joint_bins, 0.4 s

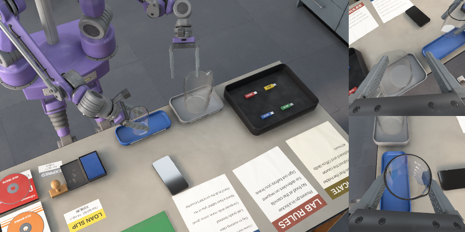R joints -23 21 132 39 63 107, 401 168 111, 10 70 -71, 99 -13 0, 69. L joints 50 -4 123 51 74 92, 343 373 201, 65 -28 -71, -46 -88 -8, 80. Torso joints 279. Camera 1191 -144 1302, -51 29 -81, 46 89 2

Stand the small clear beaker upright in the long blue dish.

115 133 144 122 120 140 200 128 128 128 128 128 128 255 128
